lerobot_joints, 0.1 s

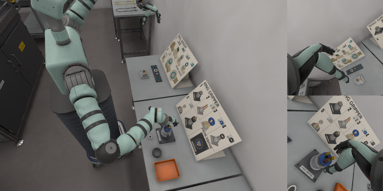R joints 3 77 -23 113 57 -58 65, 403 -423 148, 0 0 -100, 99 -14 0, 63, tips 12 1 105, 18 77 105, 3 77 105. L joints 122 48 -84 93 121 -98 102, 476 38 545, 0 0 -100, -100 0 0, 81, tips 13 10 103, 18 -89 104, 3 -90 105. Torso joints 415. Base. Camera 88 -750 960, 26 57 -78, 92 -39 2
{"right_j1.pos": 3.4, "right_j2.pos": 76.8, "right_j3.pos": -23.0, "right_j4.pos": 112.6, "right_j5.pos": 56.8, "right_j6.pos": -58.3, "right_j7.pos": 65.5, "right_grip.pos": 78, "right_thumb_x.pos": 12.5, "right_thumb_y.pos": 1.4, "right_thumb_z.pos": 104.6, "right_index_x.pos": 18.0, "right_index_y.pos": 77.3, "right_index_z.pos": 105.3, "right_middle_x.pos": 3.4, "right_middle_y.pos": 77.0, "right_middle_z.pos": 105.2, "left_j1.pos": 122.5, "left_j2.pos": 48.3, "left_j3.pos": -83.8, "left_j4.pos": 92.9, "left_j5.pos": 121.0, "left_j6.pos": -97.6, "left_j7.pos": 101.5, "left_grip.pos": 100, "left_thumb_x.pos": 12.7, "left_thumb_y.pos": 10.3, "left_thumb_z.pos": 103.3, "left_index_x.pos": 17.8, "left_index_y.pos": -89.0, "left_index_z.pos": 104.3, "left_middle_x.pos": 3.4, "left_middle_y.pos": -89.5, "left_middle_z.pos": 105.2, "t1.pos": 415.4, "forward.pos": 0.0, "left.pos": 0.0, "turn_left.pos": 0.0}

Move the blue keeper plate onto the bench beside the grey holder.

{"right_j1.pos": 3.7, "right_j2.pos": 71.8, "right_j3.pos": -24.3, "right_j4.pos": 110.7, "right_j5.pos": 51.6, "right_j6.pos": -60.8, "right_j7.pos": 69.6, "right_grip.pos": 79, "right_thumb_x.pos": 12.7, "right_thumb_y.pos": 1.1, "right_thumb_z.pos": 104.6, "right_index_x.pos": 18.0, "right_index_y.pos": 77.4, "right_index_z.pos": 104.8, "right_middle_x.pos": 3.3, "right_middle_y.pos": 77.2, "right_middle_z.pos": 105.2, "left_j1.pos": 122.6, "left_j2.pos": 48.3, "left_j3.pos": -83.8, "left_j4.pos": 93.2, "left_j5.pos": 121.1, "left_j6.pos": -97.7, "left_j7.pos": 101.8, "left_grip.pos": 100, "left_thumb_x.pos": 12.7, "left_thumb_y.pos": 10.3, "left_thumb_z.pos": 103.3, "left_index_x.pos": 17.8, "left_index_y.pos": -89.0, "left_index_z.pos": 104.3, "left_middle_x.pos": 3.4, "left_middle_y.pos": -89.5, "left_middle_z.pos": 105.2, "t1.pos": 415.4, "forward.pos": 0.1, "left.pos": 0.1, "turn_left.pos": 0.0}
